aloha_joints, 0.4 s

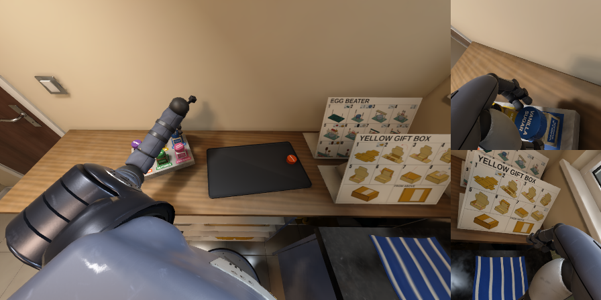R joints 58 105 -32 132 -86 73 -146, 379 -381 370, 0 0 -100, 100 0 0, 96, tips 15 -12 123, 21 106 124, 4 106 125, -13 107 122, -28 104 102. L joints 11 41 8 98 2 -109 79, 439 568 100, 1 0 -100, 7 -100 0, 51, tips 15 -13 124, 24 -80 125, 6 -80 125, -10 -40 66, -22 -39 59. Torso joints 838. Base. Head 34 50. Camera 115 42 634, 53 35 -77, 55 -83 0
[0.196, 0.717, 0.143, 1.710, 0.029, -1.907, 1.372, 0.53, 0.015, -0.013, 0.124, 0.024, -0.080, 0.125, 0.006, -0.080, 0.125, -0.010, -0.040, 0.066, -0.022, -0.039, 0.059, 1.011, 1.834, -0.562, 2.298, -1.506, 1.272, -2.544, 1.00, 0.015, -0.012, 0.123, 0.021, 0.106, 0.124, 0.004, 0.106, 0.125, -0.013, 0.107, 0.122, -0.028, 0.104, 0.102, 0.838, 0.000, 0.000, 0.000, 0.585, 0.879]

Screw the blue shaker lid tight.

[0.224, 0.708, 0.125, 1.686, 0.007, -1.941, 1.398, 0.53, 0.015, -0.014, 0.124, 0.024, -0.080, 0.125, 0.006, -0.079, 0.125, -0.010, -0.040, 0.066, -0.022, -0.039, 0.059, 1.009, 1.830, -0.562, 2.294, -1.508, 1.273, -2.545, 1.00, 0.015, -0.012, 0.123, 0.021, 0.106, 0.124, 0.004, 0.106, 0.125, -0.013, 0.107, 0.122, -0.028, 0.104, 0.102, 0.838, 0.000, 0.000, 0.000, 0.584, 0.879]
